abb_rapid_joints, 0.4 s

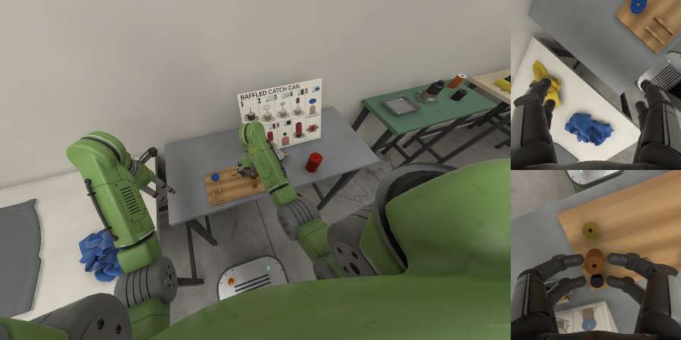R joints -8 -10 63 53 131 134 65, 507 -138 45, 0 0 -100, 28 96 0, 29, tips 18 -22 130, 18 23 131, -18 23 131, -18 -22 131. L joints 5 -28 83 74 117 152 149, 483 235 196, 26 3 -97, -76 -61 -22, 126, tips 18 74 147, 18 -74 147, -18 -74 147, -18 74 147. Torso joints 753. Base. Head -17 57. Camera 99 -20 736, 51 -16 -84, -30 -95 0
T_ROB_R: MoveAbsJ [-7.9,-10.3,62.8,53.0,130.7,133.6,64.8], vmax, fine, tool0;
T_ROB_R: g_MoveTo 29.4;
T_ROB_R: Set_thumb [18.2,-22.5,130.1];
T_ROB_R: Set_index [18.4,22.9,130.7];
T_ROB_R: Set_middle [-18.4,22.9,130.5];
T_ROB_R: Set_ring [-18.4,-22.4,130.6];
T_ROB_L: MoveAbsJ [5.3,-28.3,83.5,74.0,116.6,151.7,149.3], vmax, fine, tool0;
T_ROB_L: g_MoveTo 126.1;
T_ROB_L: Set_thumb [18.4,74.0,146.6];
T_ROB_L: Set_index [18.4,-74.1,146.5];
T_ROB_L: Set_middle [-18.4,-74.1,146.5];
T_ROB_L: Set_ring [-18.4,74.1,146.5];
Set_torso [753.0];
Set_base [0.0,0.0,0.0];
Set_head [-17.5,57.4];

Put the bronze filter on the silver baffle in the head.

T_ROB_R: MoveAbsJ [-7.6,-9.5,58.1,54.2,133.9,128.6,67.7], vmax, fine, tool0;
T_ROB_R: g_MoveTo 20.7;
T_ROB_R: Set_thumb [18.2,-19.1,130.1];
T_ROB_R: Set_index [18.4,18.9,129.7];
T_ROB_R: Set_middle [-18.4,18.9,129.5];
T_ROB_R: Set_ring [-18.4,-18.4,129.6];
